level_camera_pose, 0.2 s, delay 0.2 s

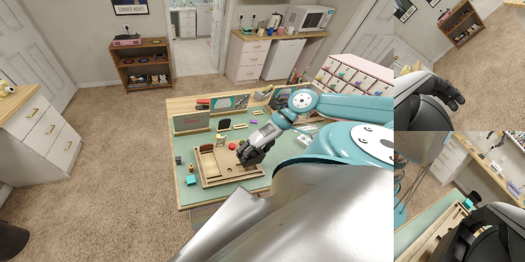R 201 436 287, 0 100 0, -96 0 -29, 69, tips 15 6 124, 24 89 125, 7 90 125. L -459 337 -18, 0 100 1, 37 1 -93, 60, tips 15 -9 125, 24 -84 125, 7 -84 125. Base. Head -42 47. Camera 533, 0 73 68, 100 0 0
R550609322500600500404500471069t500500500i500500500m500500500 L385584245500600501537501407060t500500500i500500500m500500500 B500500500 E500500

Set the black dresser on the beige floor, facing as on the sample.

R548613320500600500402500479054t501517499i499491500m500493499 L385584245500600501537501407059t500499500i500501500m500501500
